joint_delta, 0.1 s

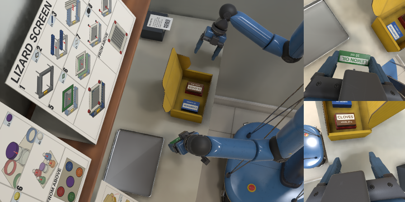R joints 12 1 112 29 -100 -98, 484 -194 979, 28 43 -86, 95 0 31, 76. L joints 20 1 114 26 -98 -54, 491 258 987, 38 -33 -86, -66 -75 -1, 79. Torso joints 777. Base. Camera 394 861 2506, 15 -44 -89, -96 -27 -3

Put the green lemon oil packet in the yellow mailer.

R503497505502498498500 L482503498506492481495 B501500500
